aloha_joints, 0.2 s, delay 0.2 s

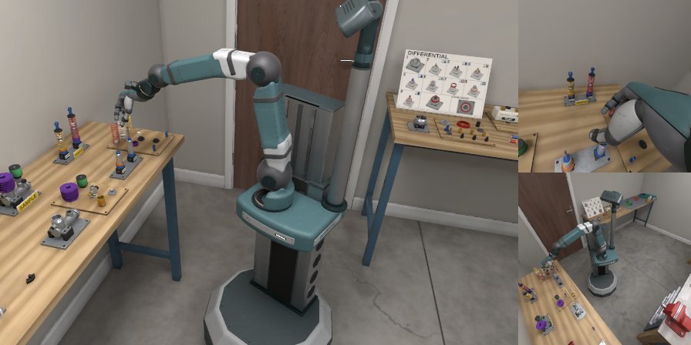R joints 74 4 105 26 42, 250 -530 173, 46 -13 -88, -27 -96 0, 23, tips 15 20 125, 16 72 125, 6 43 74. Torso joints 477. Base. Camera 968 582 790, -68 -49 -54, -61 79 6
[1.286, 0.065, 1.836, 0.446, 0.728, 0.23, 0.015, 0.020, 0.125, 0.016, 0.072, 0.125, 0.006, 0.043, 0.074, 0.477, 0.000, 0.000, 0.000]

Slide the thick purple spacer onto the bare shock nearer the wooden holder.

[1.439, 0.180, 1.719, 0.473, 0.676, 0.19, 0.014, 0.022, 0.124, 0.016, 0.071, 0.125, 0.006, 0.043, 0.074, 0.477, 0.000, 0.000, 0.000]
